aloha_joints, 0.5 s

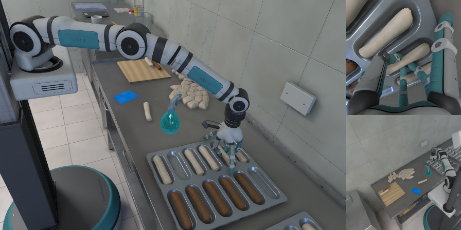R joints 34 79 40 0 61 -32, 669 -405 785, 0 0 -100, 100 -3 0, 22, tips 0 -18 147, 102 -33 138, 12 16 146, -11 16 146, -99 -32 140. Torso joints 700. Base. Camera 128 -948 1467, 38 72 -58, 91 -41 8
[0.588, 1.375, 0.693, 0.000, 1.066, -0.553, 0.14, 0.000, -0.018, 0.147, 0.102, -0.033, 0.138, 0.012, 0.016, 0.146, -0.011, 0.016, 0.146, -0.099, -0.032, 0.140, 0.700, 0.000, 0.000, 0.000]

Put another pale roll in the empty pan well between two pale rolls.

[0.586, 1.372, 0.697, 0.000, 1.064, -0.551, 0.12, 0.000, -0.017, 0.147, 0.103, -0.033, 0.137, 0.012, 0.015, 0.146, -0.011, 0.015, 0.146, -0.099, -0.032, 0.139, 0.700, 0.000, 0.000, 0.000]
